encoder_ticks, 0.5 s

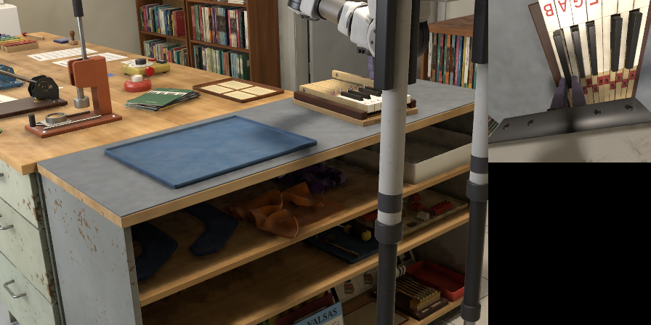R joints 4 101 102 81 76 80 -77, 672 -408 105, -1 0 -100, 10 100 0, 10. Torso joints 640. Camera -723 1135 573, 76 -56 -34, -61 -79 -5
2095,3199,3213,2964,2917,2956,1177,10,640

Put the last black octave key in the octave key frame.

2091,3200,3222,2985,2938,2939,1163,0,640
